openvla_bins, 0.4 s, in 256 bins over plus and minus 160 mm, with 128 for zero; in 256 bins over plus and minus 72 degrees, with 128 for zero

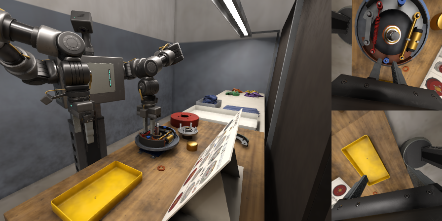R -289 82 551, -1 96 27, -72 -20 67, 110. L -81 96 756, -2 96 28, 85 16 -49, 28. Base. Camera 425, 2 -96 -27

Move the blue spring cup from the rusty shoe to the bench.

128 128 128 128 128 128 255 127 146 133 127 128 128 65 128 128 128
